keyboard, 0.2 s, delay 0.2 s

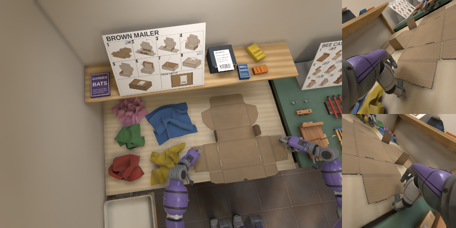R 649 1200 211, -17 98 13, -79 -21 58, 26, tips 17 19 107, 16 76 108, 6 44 75, -10 40 66. L 122 1200 143, 13 98 16, -61 21 -77, 27, tips 16 -18 107, 16 -76 107, 6 -43 74, -10 -40 66. Base. Camera 1216, -1 95 32, 100 1 0

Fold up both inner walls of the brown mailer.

R> d1 f9 w1 z2 thumb -1 0 0 L> d1 f10 s1
